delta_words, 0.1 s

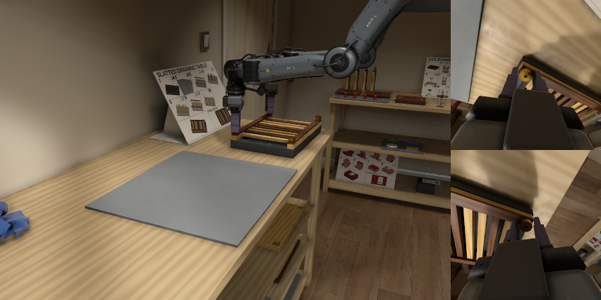R 193 392 1681, 0 100 0, -7 0 100, 33. L 40 391 1388, 0 100 0, 14 0 99, 33. Base. Camera 469, 0 32 95, 100 0 0

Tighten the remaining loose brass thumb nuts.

R right 0 ccw 26 L right 0 tipnear 1 ccw 27 B500500500
